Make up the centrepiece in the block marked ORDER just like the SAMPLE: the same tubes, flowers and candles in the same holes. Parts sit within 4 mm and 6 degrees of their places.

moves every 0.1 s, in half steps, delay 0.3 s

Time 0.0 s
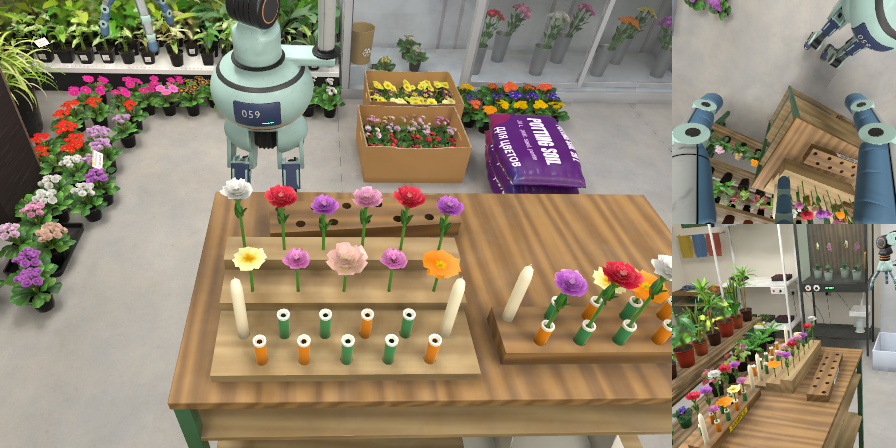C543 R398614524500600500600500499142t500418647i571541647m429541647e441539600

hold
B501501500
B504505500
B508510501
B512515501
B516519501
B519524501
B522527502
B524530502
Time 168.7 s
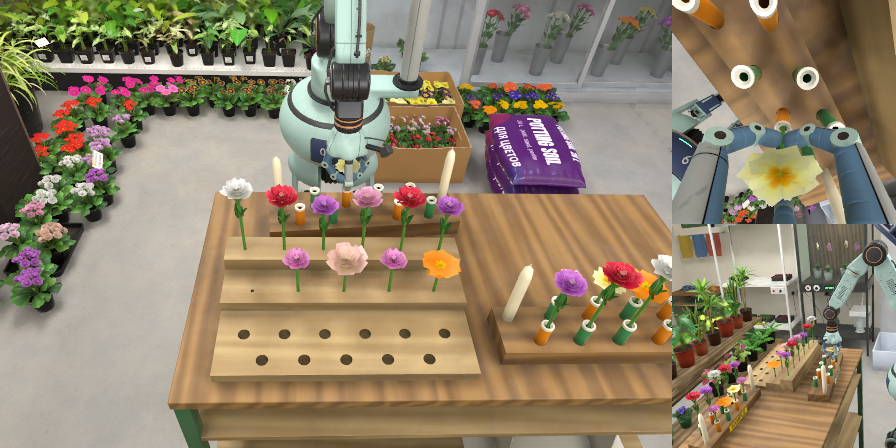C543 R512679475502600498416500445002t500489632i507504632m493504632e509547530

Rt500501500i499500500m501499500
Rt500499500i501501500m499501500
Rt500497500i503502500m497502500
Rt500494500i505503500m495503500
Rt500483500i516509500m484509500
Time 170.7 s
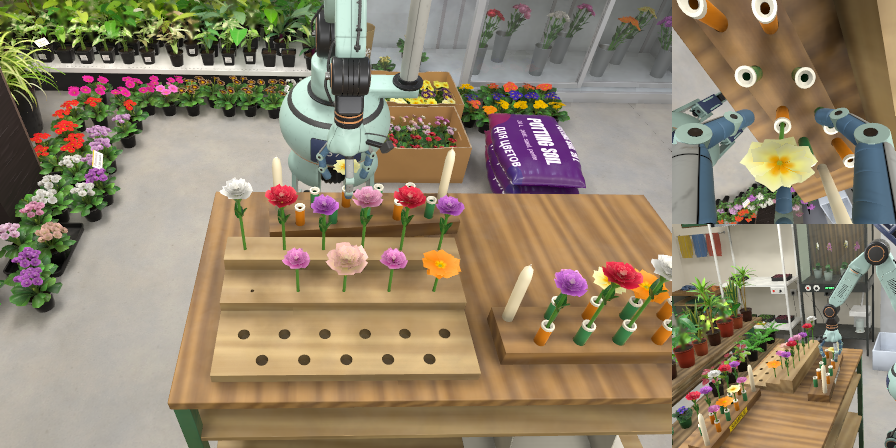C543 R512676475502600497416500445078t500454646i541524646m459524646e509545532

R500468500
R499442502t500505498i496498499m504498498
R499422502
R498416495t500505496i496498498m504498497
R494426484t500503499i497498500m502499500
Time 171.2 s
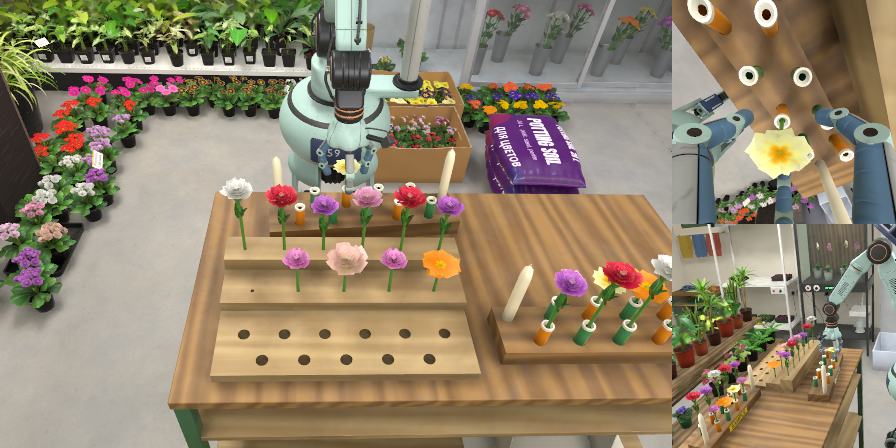C543 R512669475502600497416500445077t500454646i541523646m460523646e509543537

R486438463502498501500t500504500i494496499m506497499
R476448438t500502498i496498495m503498496
R469458419502496501500t500502499i497499499m503498499
R467464410t500502499i498499500m502499500
R466472407501498503500t500500498i501500498m500500498
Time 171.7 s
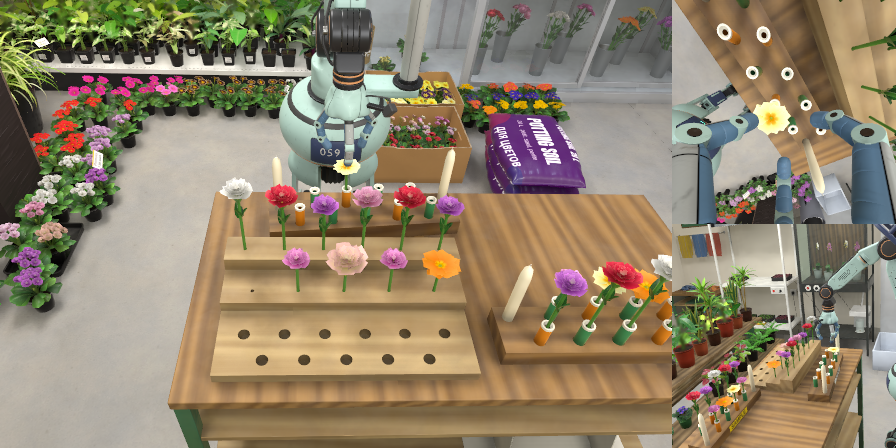C543 R509650468502600498417500445061t500461643i534519644m467519644e508541543

R465476404501496503500t500502498i497499498m502499498
R465480404t500502499i497499498m503498498
R463482403t500502499i497499499
R463486403499498502500t500498500i502501499m498501499
R464488402499496502500
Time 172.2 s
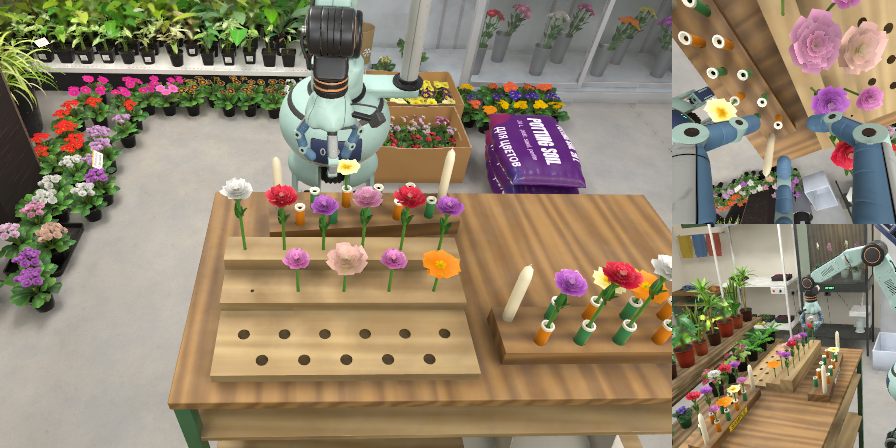C543 R500642442501600500419501442057t500463641i531518641m469518641e505549524

R465492404499496502500
R466498411
R473506426497498501500
R480514444497498501500
R488530464500498500500
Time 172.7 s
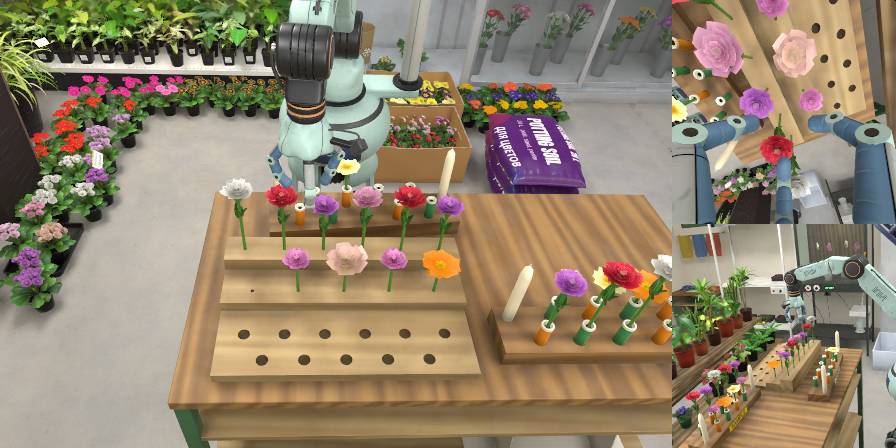C543 R490640416500600501420501440060t500462641i533519640m467519640e500567502

R494554484
R500570496
R500572500497500501500
R500560500
R500540500
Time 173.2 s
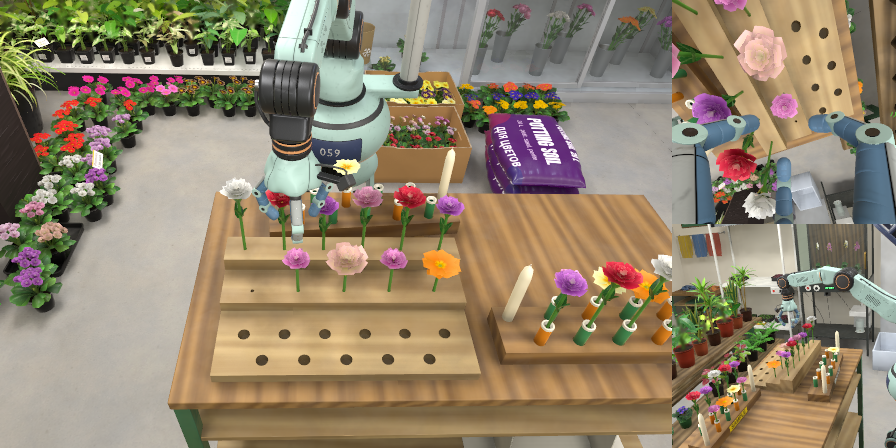C543 R487651408500600501421501439061t500461641i533519640m467519640e498578494

R500522500
R500510500
hold
R500500500
hold
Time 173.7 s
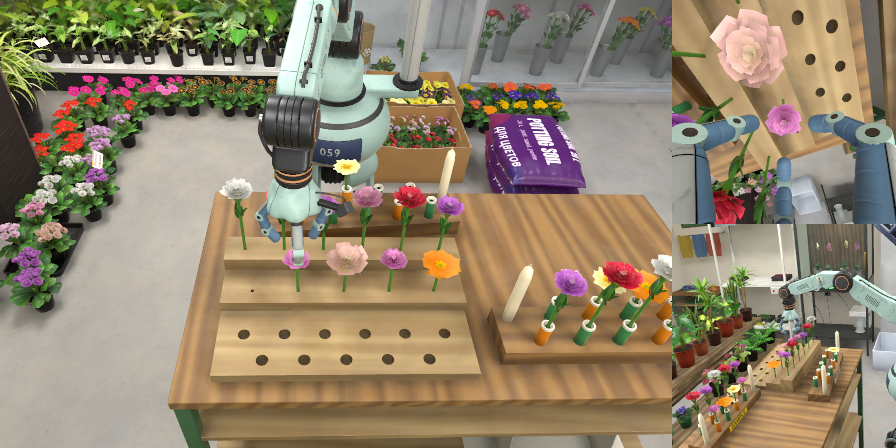C543 R487661408500600500421500439061t500461641i533519640m467519640e498580493

hold
R500510500
R501524498
R501544498
R501558498
R501562498
R501556498t500502498i497498496m503498496
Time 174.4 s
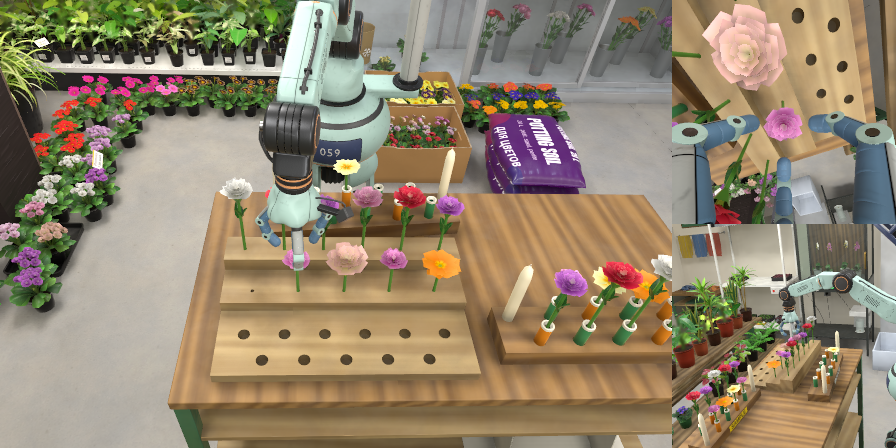C543 R487666408500600500421500439061t500461641i533519640m467519640e498581492

R500546500t500504498i498499500m502499500
R500534500i496498499m504498499
R500522500t500502497i496498495m504498495
R500512500t500502495i497498494m503498494
Rt500502496m502499495
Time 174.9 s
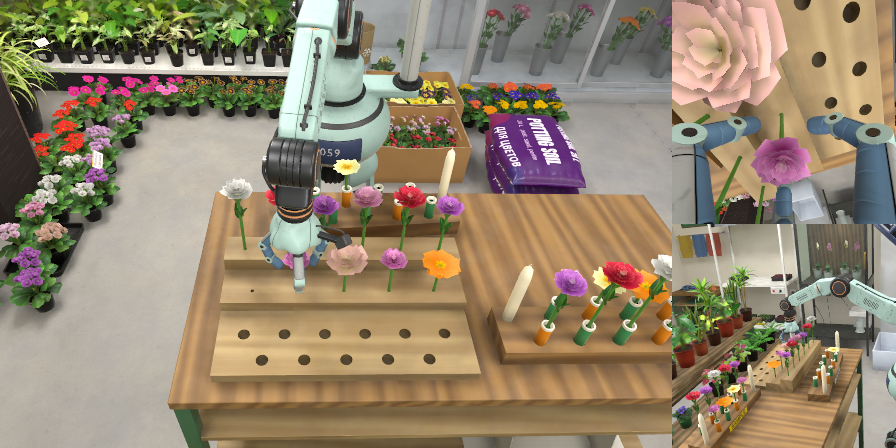C543 R487680408500600500421500439055t500465639i531518639m469518639e498586489

Rt500502496i500500498
R500500500t500502500m501500500
Rt500501502i497498498m503498498
Rt500508500i491495500m510494500
Rt500511498i490494500m511494500
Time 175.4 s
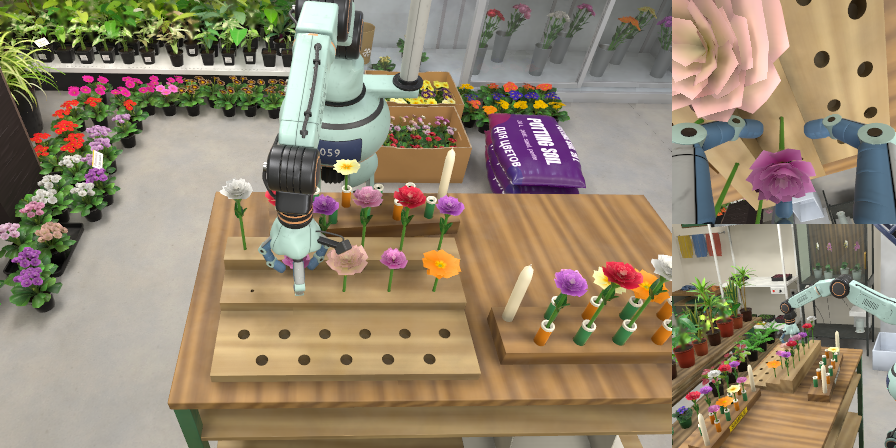C543 R487682408500600500421500439048t500468633i527516633m473516633e498587489

Ri490494500m509495500
Rt500506499i495497500
Rt500503500i497498500
Rt500502500m501499500
Rt500503500i499499500
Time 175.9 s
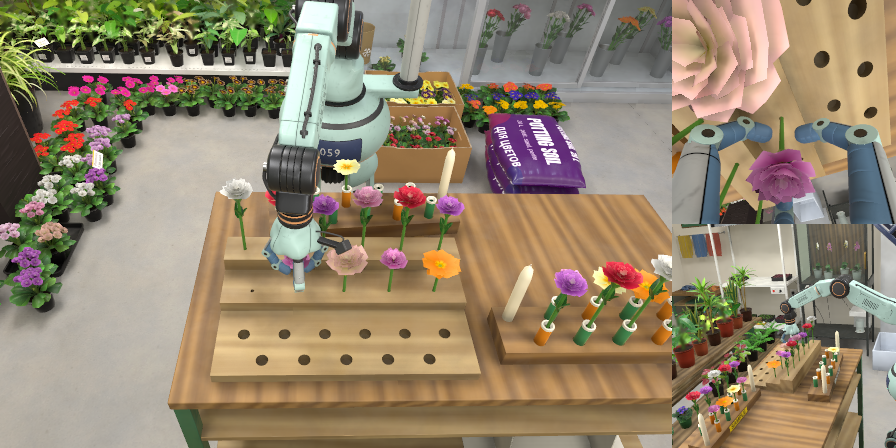C543 R487682408500600500421500439024t500479633i517510633m484510633e498587489

Rt500501499i497498498m503498499
Rt500504500i496498500m504498500
Rt500505500i496498500m504498500
Ri496498501m504498501
Rt500504500i496498500m504498500
Rt500504500i496497500m504497500
Rt500504500i495497500m504497500
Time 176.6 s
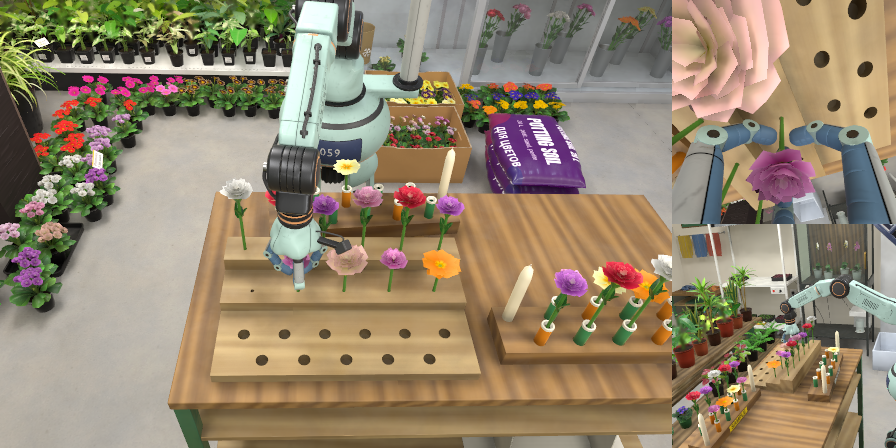C543 R487682408500600500421500439013t500485633i512507633m488507632e498587489

Rt500505500i496497500m504497500
Rt500499500i495498500m500500499
Rt500502499i498499498m503498498
Rt500502497i497498496m504498496
Ri498499497m504498497
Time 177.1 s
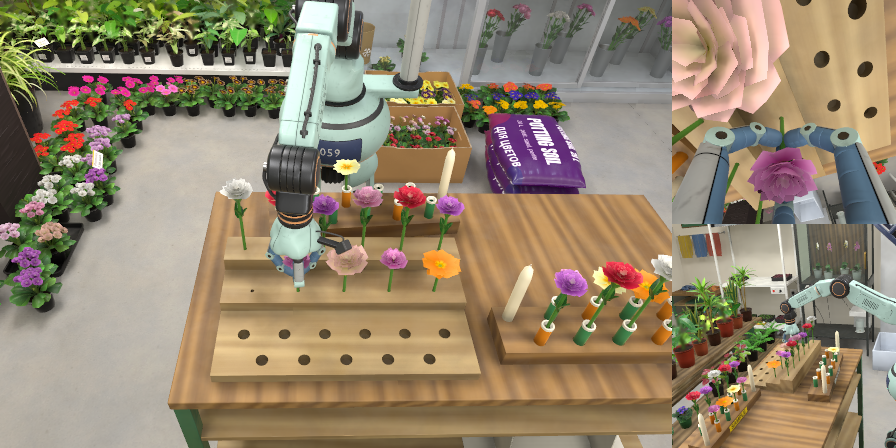C543 R487682408500600500421500439003t500490633i507504633m492505634e498587489

Rt500502498i498499498m503498498
hold
hold
R500480500
R500462500
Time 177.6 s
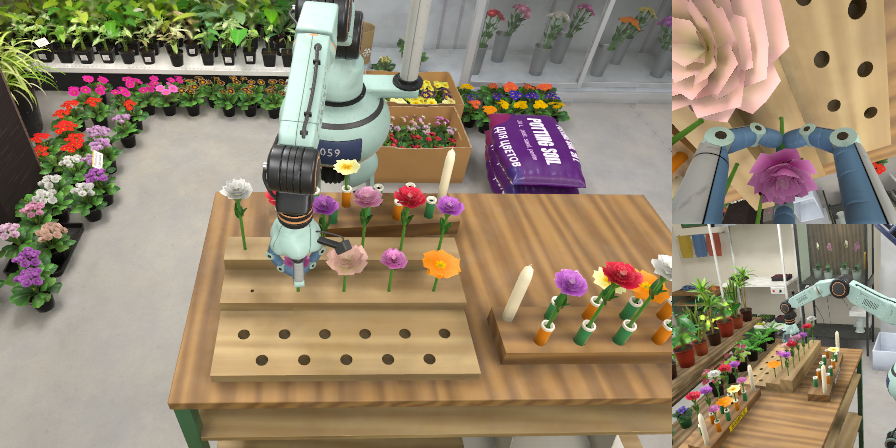C543 R487682408500600500421500439002t500489632i507504632m492505632e498587489

R500448500
R499444502
R500428500t500502499
R500416500
R499404502
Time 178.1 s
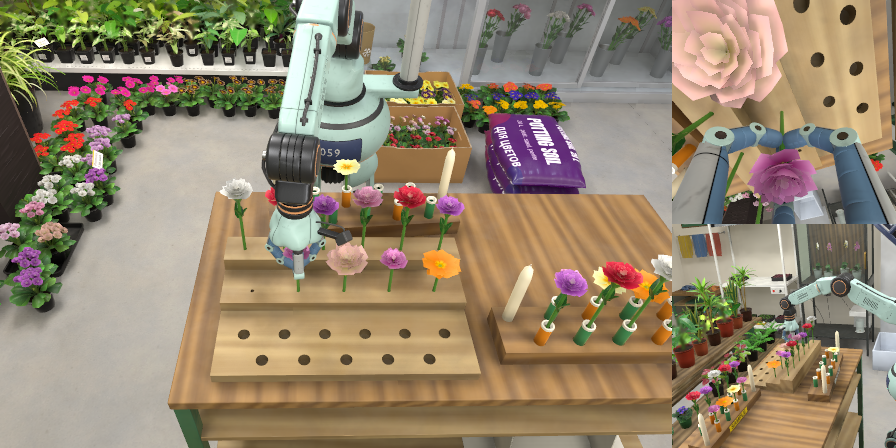C543 R487673408500600500421500439002t500489632i507504632m492505632e498583491

R500400504
R501398516500496500500
R503404530502494501500
R508412548502494501500
R514424564
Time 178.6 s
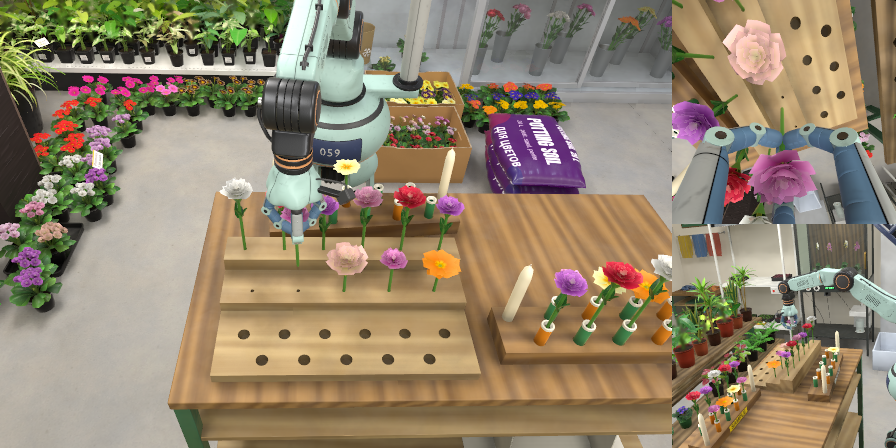C543 R487649408500600499421500439002t500489632i507504632m492505632e499575496

R520442580501496498500
R522462590501494498500
R525484598502494501500
R526504600502494501500
R523522597
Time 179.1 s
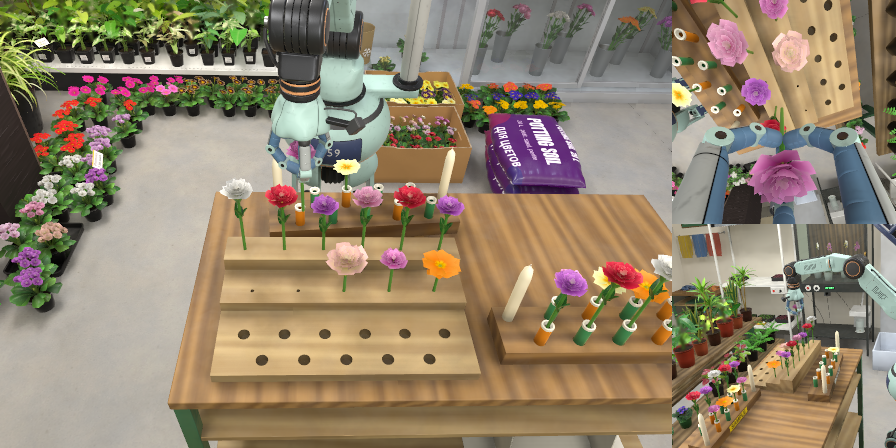C543 R490628425500600499424500435002t500489632i507504632m492505632e502556514

R516534594501496498500
R509546590503494499500
R501554587503494499500
R495560582502494501500
R489564575500496500500
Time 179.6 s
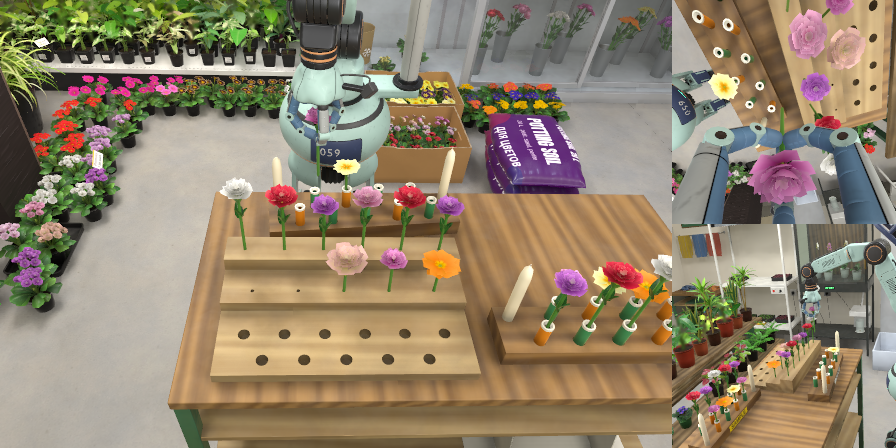C543 R496632451500600499428499431002t500489632i507504632m492505632e505543537

R489562557500496500500m503497498
R489558539
R493544521503498499500
R497530507
R499516502500498500500
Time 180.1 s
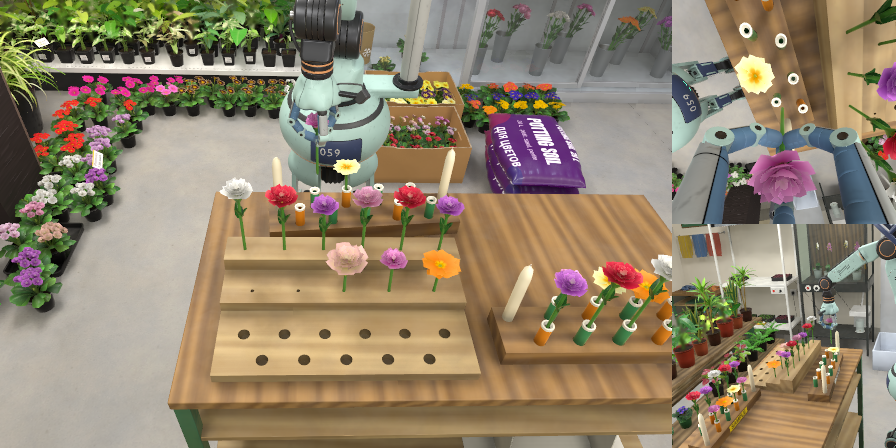C543 R494649471500600499431499428002t500489632i507504632m492504632e505541545

hold
hold
R500500500
hold
hold
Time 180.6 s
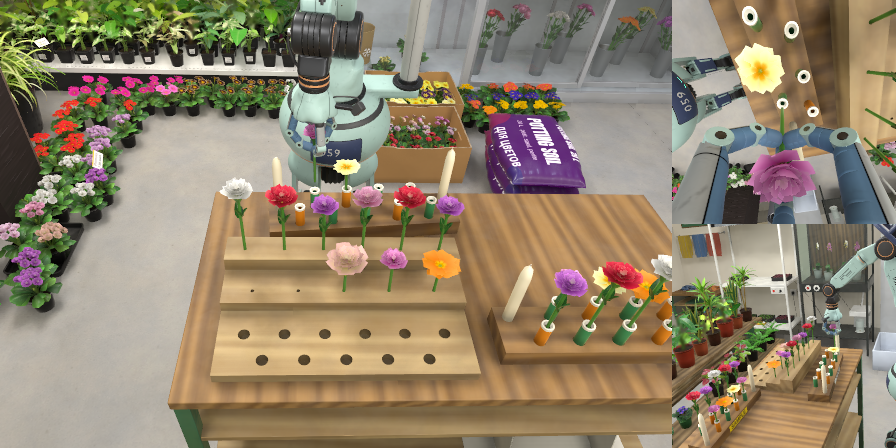C543 R494655473500600500432500427002t500489632i507504632m492504632e505541543

hold
R500510500
R500520500499500502500
R501520498
R502516501
R500514500
R500512500
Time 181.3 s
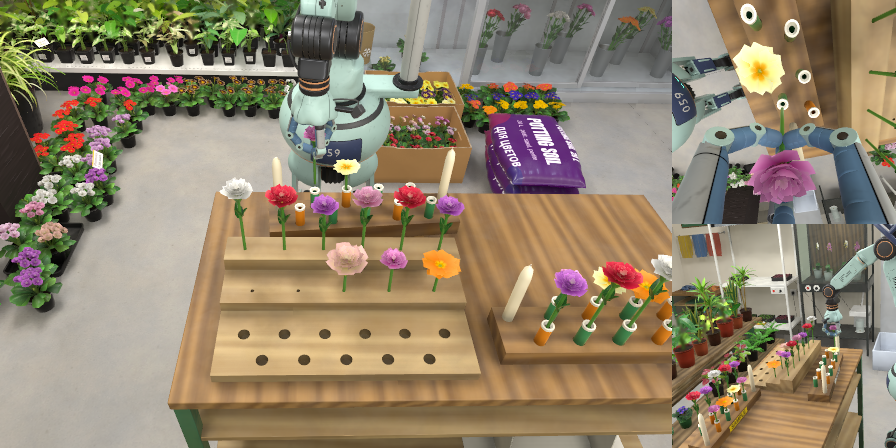C543 R494658473499600499432499427002t500489632i507504632m492504632e505542542

R500512500
R500512500
R500516500
R500522500
R500530500
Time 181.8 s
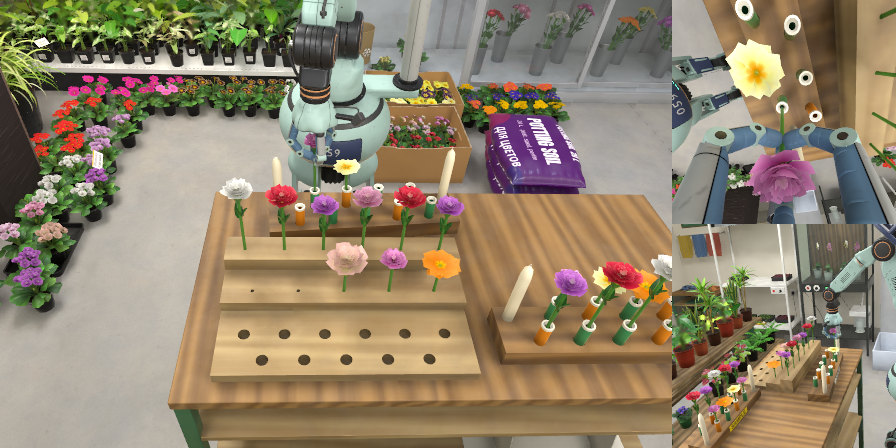C543 R494661473499600500432499427002t500489632i507504632m492504632e505542539

R500538500497500501500
R499542502496500500500
R501542503494500499500
R501540503
R500534500496500500500
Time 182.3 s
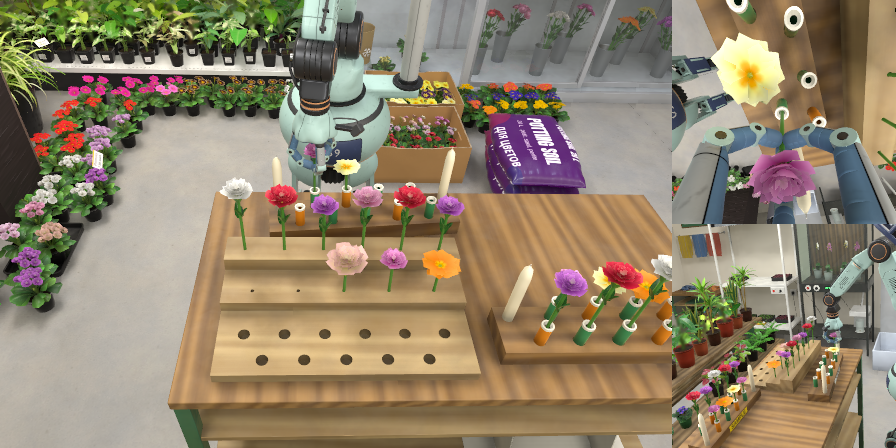C543 R494669473499600498432498427002t500489632i507504632m492504632e504545534

R500524500
R500512500498500499500
R500506500498500499500
R500504500
hold
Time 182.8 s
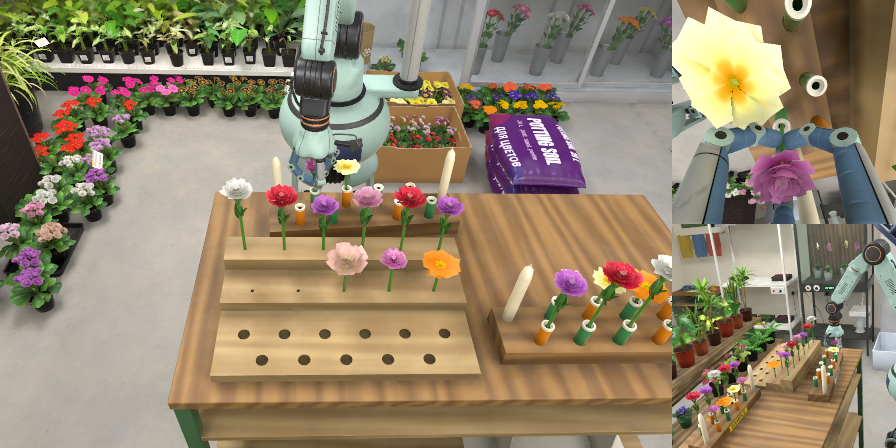C543 R494678473499600495432496427002t500489632i507504632m492504632e503547530

R500502500
hold
hold
Ri499499499m502498498
Rt500501500m501499500
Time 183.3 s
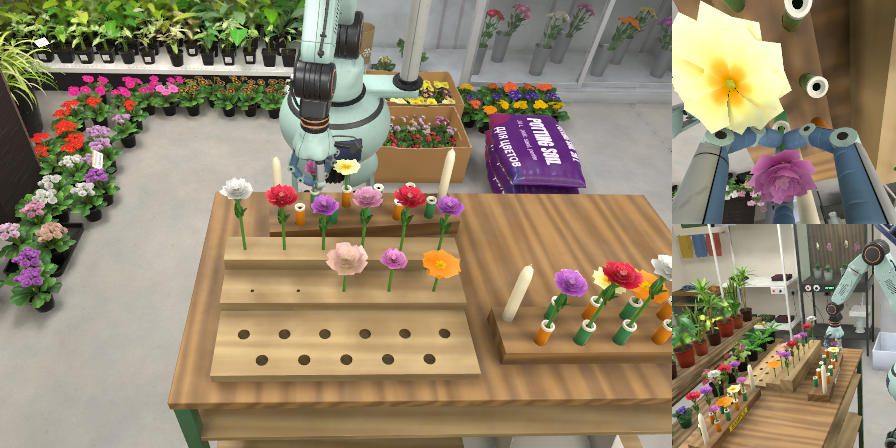C543 R494679473500600494432496427002t500489632i507504632m492504632e503547529

Rt500499500i501501500m499501500
Rt500497500i503502500m497502500
Rt500494500i505503500m495503500
Rt500483500i516509500m484509500
Rt500483501i517510500m484509500
hold
Ri507504500
hold
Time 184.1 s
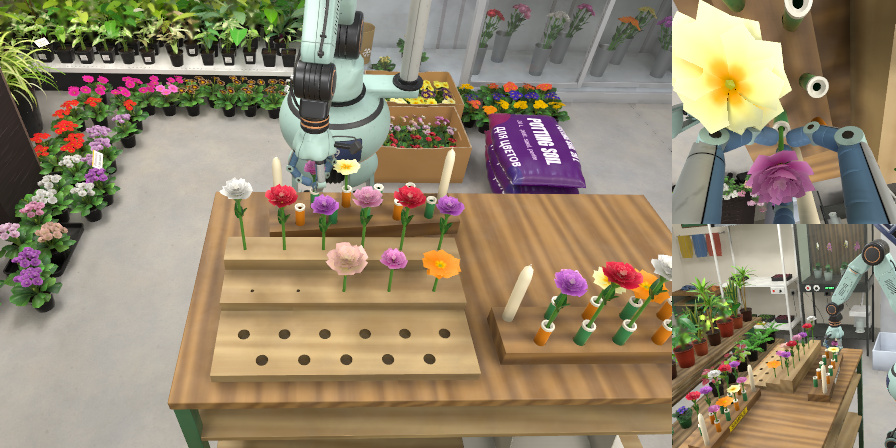C543 R494679473500600494432496427023t500478633i516509632m484509633e503547529

Rt500497502i506504505m494504505
R500494500t500495504
R500488500t500496502i506504505m494503505
R499486502t500493508i507504509m493504509
R500488500t500494507m494503507
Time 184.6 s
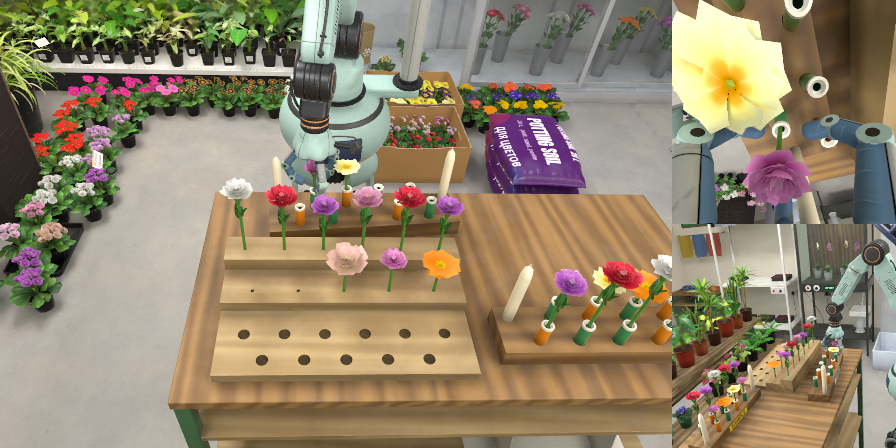C543 R494679473500600494432496427048t500468634i528516635m472516635e503547530

hold
R500498500
Rt500499501
hold
R500496500
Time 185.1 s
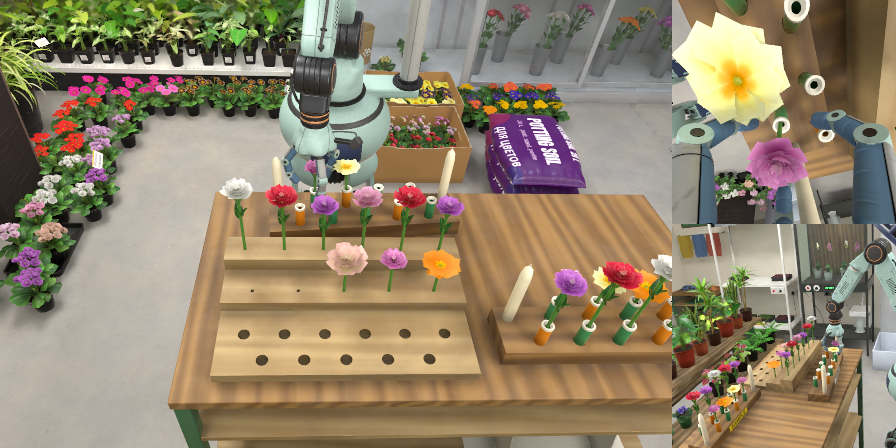C543 R494676473500600494432496427067t500460643i537521645m464521644e503546532

R500476500t500499500
R500452500t500493503i505503502m495503503
R500424500t500491503i507504502m493504503
R500406500t500492502m494504502
R504408497500502500500
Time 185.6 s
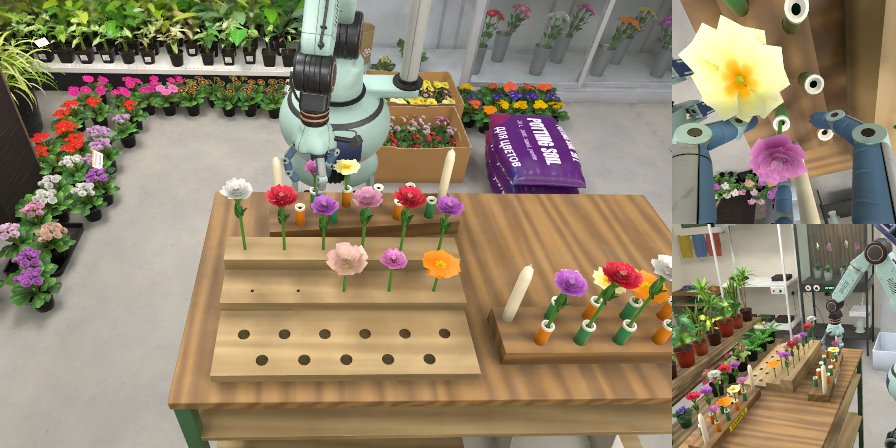C543 R494672473500600494432496427068t500458644i537521645m463521644e504544536

R512422488502504501500
R531438466503506499500
R552450445503508499500
R565464431503508499500
R573472424503508499500
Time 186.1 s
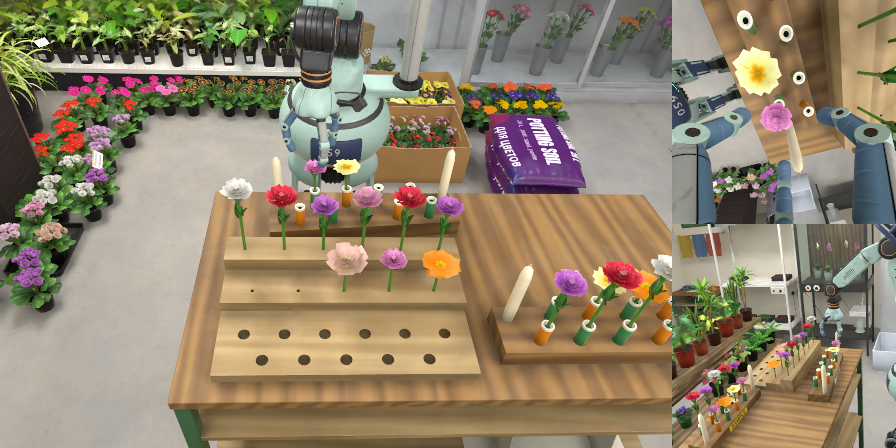C543 R496650471499600494430496428084t500449647i543525647m457525647e506540547

R574480422501510498500
R574484422501510498500
R574488422501508498500
R575492420500508500500
R577494419500510500500
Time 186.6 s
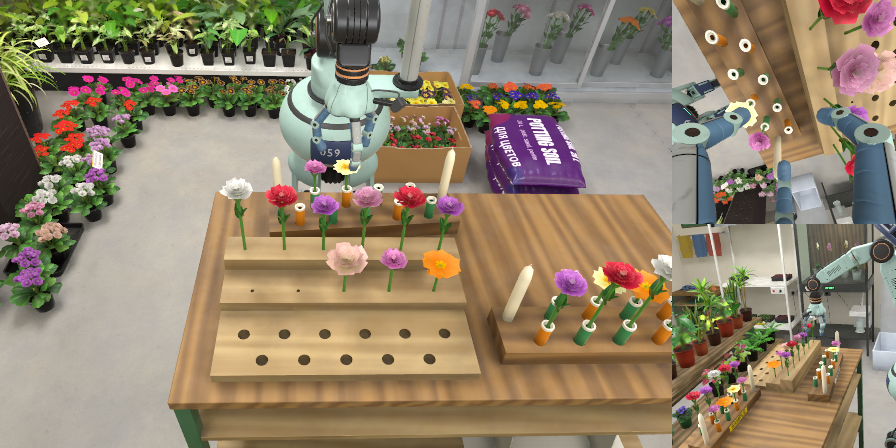C543 R514641451499600497425498434084t500449647i543525647m457525647e510545532

R577496419501510498500
R577500421501508498500
R576502418501508498500
R575506420501508498500
R569510428498508499500
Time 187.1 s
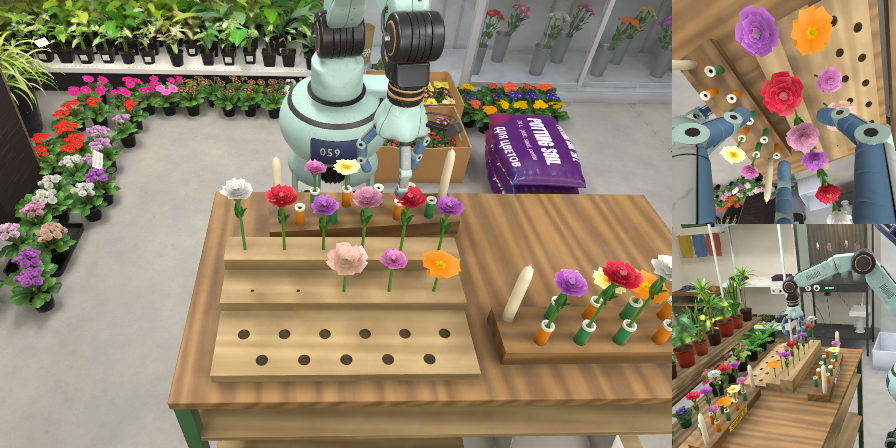C543 R535639430499600499419499441084t500449647i543525647m457525647e519559512

R554518441498508499500
R539530459
R519554478498502499500
R506574492498502499500
R501582498
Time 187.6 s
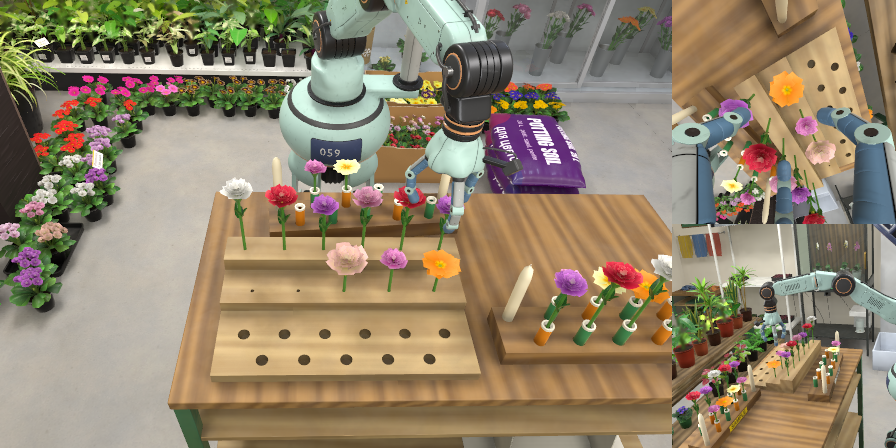C543 R553643411500600500415500447084t500449647i543525647m457525647e529581494

R500578500
R500558500500500500500
R498534499
R498516499
R500508500
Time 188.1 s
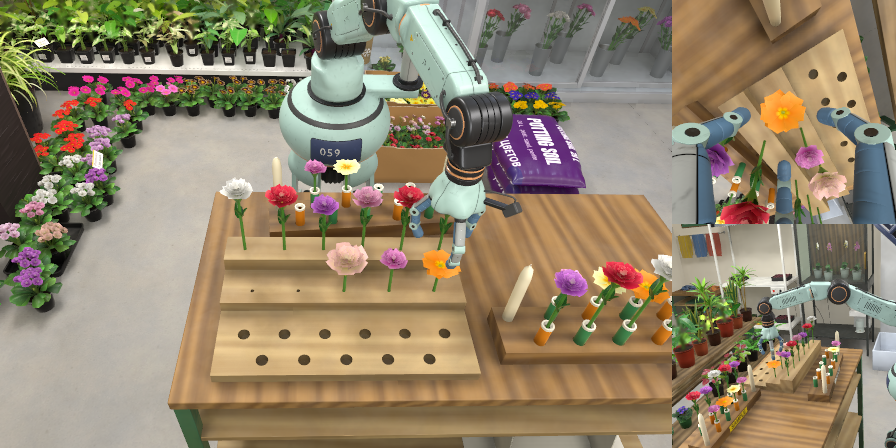C543 R554663410500600500414500448084t500449647i543525647m457525647e530585492

hold
hold
hold
R500510500
R500522500
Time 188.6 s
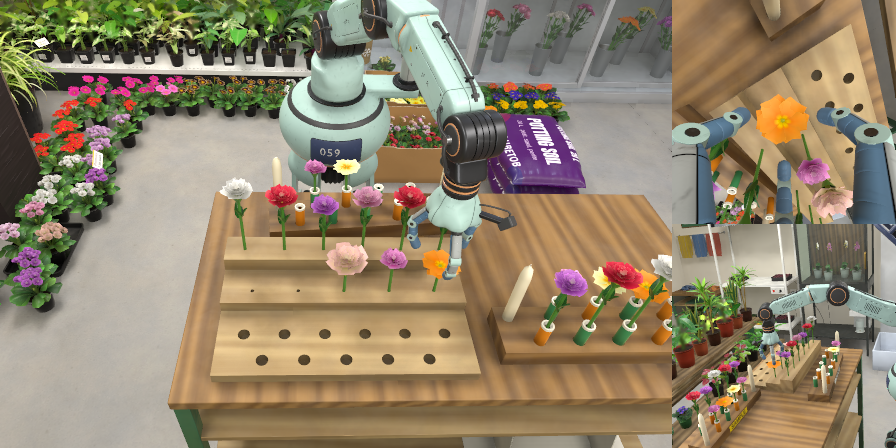C543 R554666409500600500414500448084t500449647i543525647m457525647e530586492

R503540499
R503554499
R500558500
R500554500
R500544500t500504499i495497499m505497499
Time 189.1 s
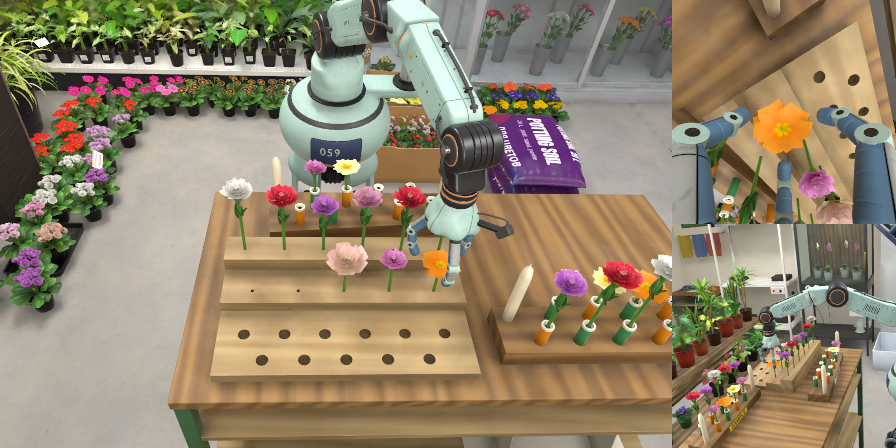C543 R555674409500600500414500448084t500449647i543525647m457525647e531589490

R500534500t500505500i496498500m504497500
R500520500t500505500i496498500m504497500
R500512500t500501500m501499500
Rt500504499i494497499m506497499
Rt500501500i499500500m501500500
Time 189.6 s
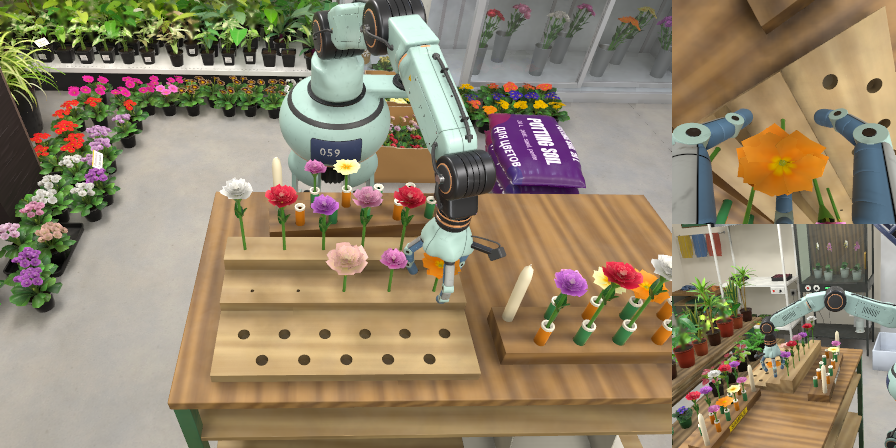C543 R555685409500600500414500448076t500454647i540523647m460523647e531593488

Rt500504500i495497500m505497500
Rt500504496i497498494m503498494
Rt500509492i491494486m509495486
Rt500511487m508495487
Rt500511490i492495492m508495492
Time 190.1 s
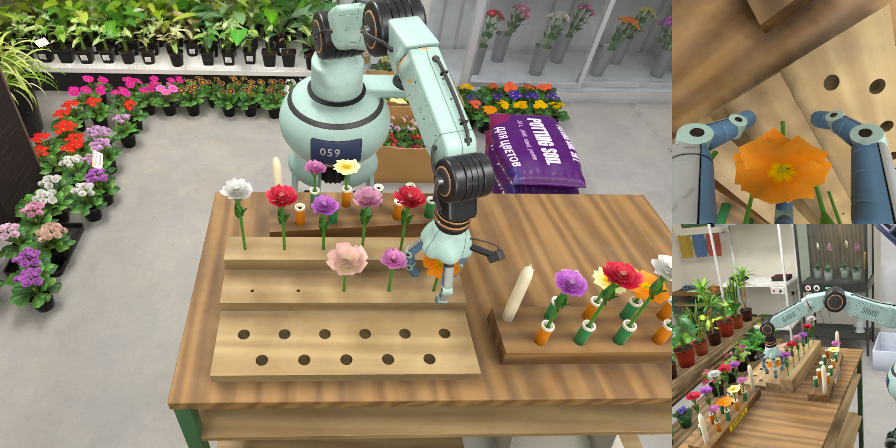C543 R554686409500600500414500448065t500458646i534520646m465520645e531593488

Rt500508494i491495497m509495497
Ri490494499m511494499
Rt500503500i491495500m509495500
Rt500504500i496498500m504498500
Rt500506500i496498500m503498500
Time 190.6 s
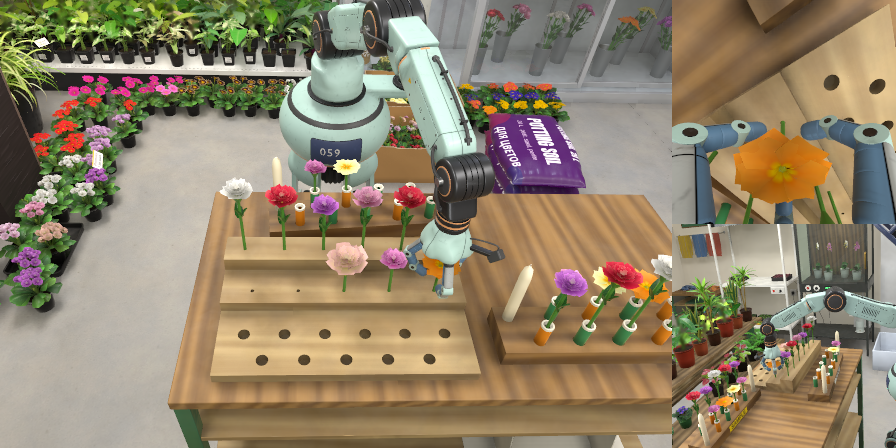C543 R555686409500600500414500448035t500472633i521512633m479512633e531593488

Rt500506500i498499500
Rt500505500
Rt500505500
Rt500501498i497498498m503498498
Rt500504499i496498500m504498500
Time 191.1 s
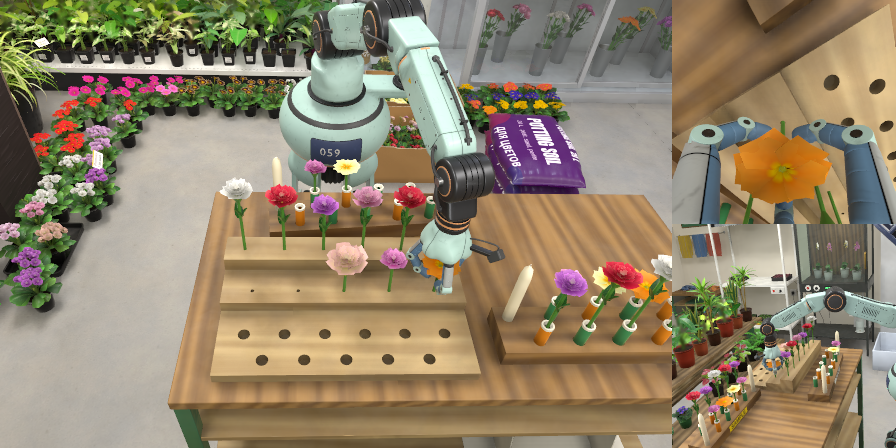C543 R554686409500600500414500448022t500479633i515509633m484509633e531593488

Rt500505500i496498500m504498500
Rt500504501i497498501m503498501
Rt500504500i496498500m504498500
Rt500504500i496497500m504498500
Rt500505500i496497500m504498500
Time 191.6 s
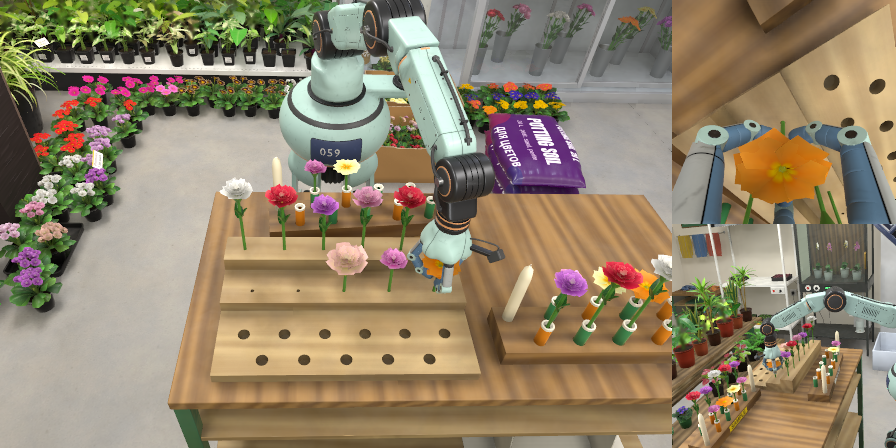C543 R554686409500600500414500448011t500485633i512507633m488507632e531593488

Rt500505500i496497500m504498500
Rt500500499i499500499m501499499
Rt500501498i497498497m503498497
hold
hold
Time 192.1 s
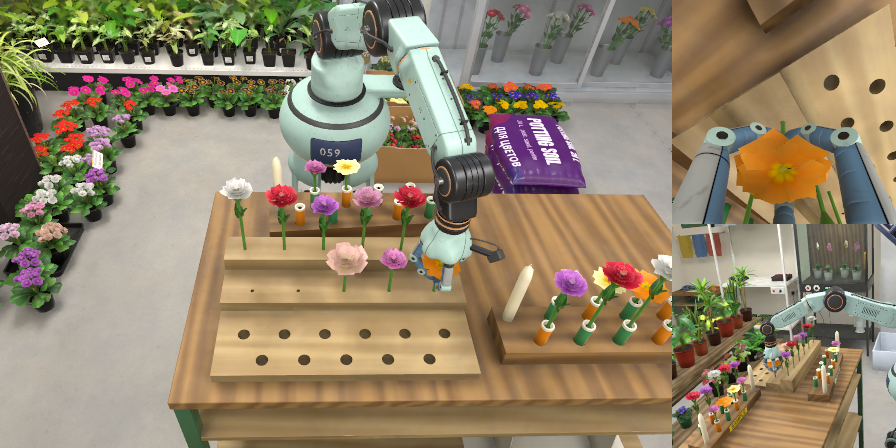C543 R555685409500600500414500448003t500490633i508504634m492505633e531593488

Rt500502499i497499498
Rm502499499
hold
hold
R500480500
